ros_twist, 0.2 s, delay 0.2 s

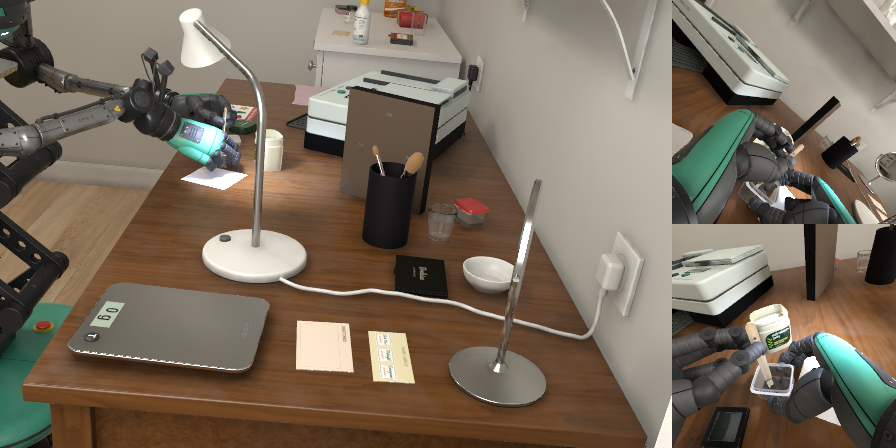R 509 46 19, 21 68 -70, 96 -28 2, 32, tips 15 21 124, 24 67 125, 7 68 125, -10 43 56, -22 42 51. L 508 68 90, 55 -82 -13, -83 -54 -9, 0, tips 16 -42 124, 24 -55 126, 6 -53 125, -11 -43 56, -22 -42 51. Base. Camera 737 -1382 529, 1 91 -41, 100 3 9

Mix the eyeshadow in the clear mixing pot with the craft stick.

right_twist: {linear: {x: 0.000, y: 0.000, z: 0.000}, angular: {x: 0.00, y: 0.00, z: 0.00}}
right_gripper: {position: 0.017}
right_thumb: {thumb_x: 0.000, thumb_y: 0.000, thumb_z: 0.000}
right_index: {index_x: 0.000, index_y: 0.000, index_z: 0.000}
right_middle: {middle_x: 0.000, middle_y: 0.000, middle_z: 0.000}
right_ring: {ring_x: 0.000, ring_y: 0.000, ring_z: 0.000}
right_little: {little_x: 0.000, little_y: 0.000, little_z: 0.000}
left_twist: {linear: {x: 0.000, y: 0.000, z: 0.000}, angular: {x: 0.00, y: 0.00, z: 0.00}}
left_gripper: {position: 0.000}
left_thumb: {thumb_x: 0.000, thumb_y: 0.000, thumb_z: 0.000}
left_index: {index_x: 0.000, index_y: 0.000, index_z: 0.000}
left_middle: {middle_x: 0.000, middle_y: 0.000, middle_z: 0.000}
left_ring: {ring_x: 0.000, ring_y: 0.000, ring_z: 0.000}
left_little: {little_x: 0.000, little_y: 0.000, little_z: 0.000}
cmd_vel: {linear: {x: 0.000, y: 0.000}, angular: {z: 0.00}}
